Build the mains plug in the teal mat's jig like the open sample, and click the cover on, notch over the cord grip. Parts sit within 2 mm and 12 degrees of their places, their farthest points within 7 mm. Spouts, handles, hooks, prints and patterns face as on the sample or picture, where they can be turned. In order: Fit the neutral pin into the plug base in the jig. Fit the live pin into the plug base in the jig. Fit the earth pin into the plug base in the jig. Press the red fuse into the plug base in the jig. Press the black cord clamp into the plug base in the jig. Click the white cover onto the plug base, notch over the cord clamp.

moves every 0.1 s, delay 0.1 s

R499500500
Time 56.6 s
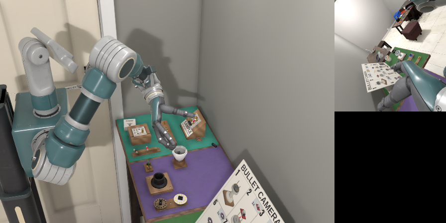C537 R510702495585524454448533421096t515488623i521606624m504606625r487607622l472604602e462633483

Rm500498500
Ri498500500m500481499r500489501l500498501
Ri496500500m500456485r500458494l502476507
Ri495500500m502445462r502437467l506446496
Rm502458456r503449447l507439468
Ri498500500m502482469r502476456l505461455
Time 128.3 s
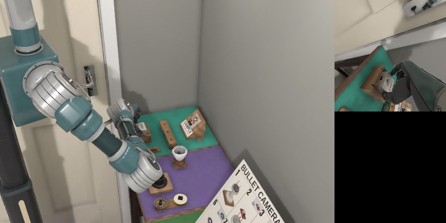C537 R469765574550586514472501596030t515514624i516574625m506545563r490543556l478541551e478720466

R499506500
R499508500
R499511500
R500513500t506537490i505464487
R500513500t505537490
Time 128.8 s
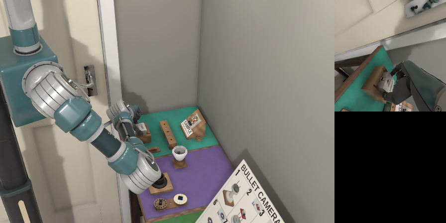C537 R468766574550585515472500596030t513514624i515573625m506545563r490543556l478541551e477721466

R501514500
R501514500
hold
hold
R501508499t503520497i503482496
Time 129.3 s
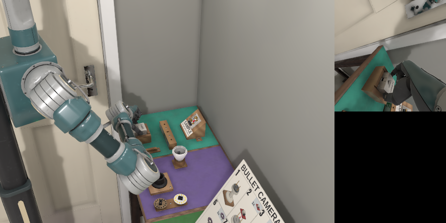C537 R468766574551585515472500596030t511513624i514572625m506545563r490543556l478541551e477721466

R501503499t500501500i500500501
R501502500t500499500i500501500
R501501500t500499500i500501500
Rt500499500i500501500
R500499499t500498500i500502500
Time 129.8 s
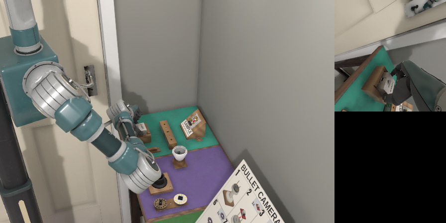C537 R468766574550586514472501596034t512511624i514575625m506545563r490543556l478541551e477721466

R500493500t501494500i500510500m500499504r500498504l500499502
R498485500t502490500i501517500m500498507r500499503l500498505
R494475497t503487500i501518500m500499509r500498507l500499504
R489469493t502488500i501515500
R483468488t501493500m500501504r500500504l501500502
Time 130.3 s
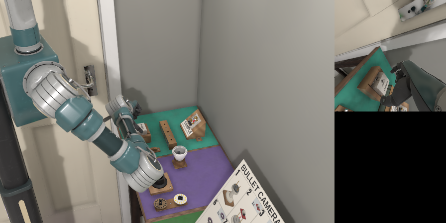C537 R468758573550586514472501596055t514499624i515594625m506543571r490541561l478540555e479719466

R479471486r500500502
R480481487t501500500m500500502r500500502l500500502
R485492491l500500502
R492498496r500500502e500499498
Re502497500
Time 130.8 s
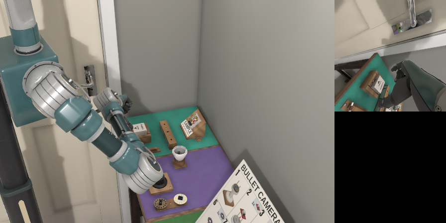C537 R459748566550586514472501596062t515494624i515600625m506543574r490541565l478540558e479719465

Rl500500501
hold
R498500500
Rl501499501
hold
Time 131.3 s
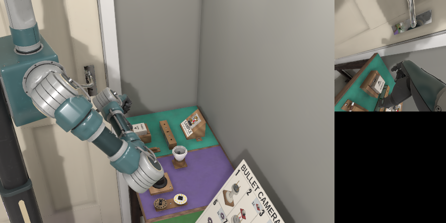C537 R459748566550586514472501596062t515494624i515600625m506543574r490541566l478540559e479718465

hold
hold
hold
hold
hold
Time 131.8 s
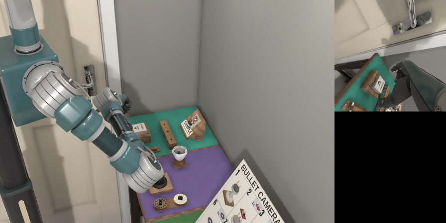C537 R459748566550586514472501596062t515494624i515600625m506543574r490541566l479539560e479718465

done
